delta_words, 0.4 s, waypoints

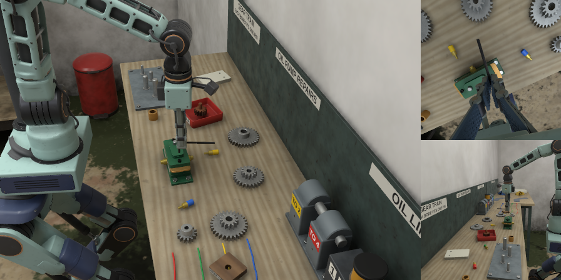R -76 691 930, 0 100 0, 1 0 -100, 4. Base. Camera 814, 0 60 80, 100 0 0

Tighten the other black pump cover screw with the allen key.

R left 4 up 2 away 6 ccw 53 close 3 B501501500
